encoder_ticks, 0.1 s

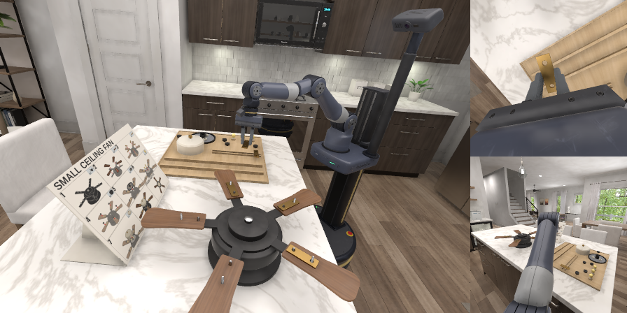R joints 1 61 25 8 89 -48, 724 14 182, 9 13 -99, 73 -68 -2, 25. Torso joints 560. Base. Camera 1255 800 614, -46 -75 -47, -87 48 7
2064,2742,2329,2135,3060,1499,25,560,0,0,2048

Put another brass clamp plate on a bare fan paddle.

2064,2741,2330,2135,3060,1499,15,560,32,56,2042
